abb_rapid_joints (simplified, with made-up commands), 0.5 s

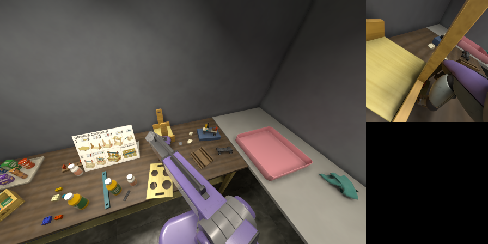R joints -17 73 181 -40 -77 119, 718 72 28, 20 1 -98, 4 -100 0, 19, tips 19 19 122, 20 74 123, 7 31 73, -8 28 66, -17 31 57. Torso joints 691. Base. Camera 36 146 897, 70 -23 -67, -31 -95 0
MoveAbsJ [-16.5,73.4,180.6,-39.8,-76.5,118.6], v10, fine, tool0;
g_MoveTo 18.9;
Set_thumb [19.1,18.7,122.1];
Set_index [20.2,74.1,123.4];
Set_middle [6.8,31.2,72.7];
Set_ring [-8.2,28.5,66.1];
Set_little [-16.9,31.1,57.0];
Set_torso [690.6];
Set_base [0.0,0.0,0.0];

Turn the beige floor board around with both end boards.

MoveAbsJ [-12.6,72.2,133.2,-40.6,-62.1,102.7], v400, fine, tool0;
g_MoveTo 4.3;
Set_thumb [18.9,52.4,109.8];
Set_index [19.9,38.1,111.7];
Set_middle [6.8,32.4,69.8];
Set_ring [-8.2,28.4,63.6];
Set_little [-16.5,31.2,57.4];
Set_base [0.0,0.1,0.0];
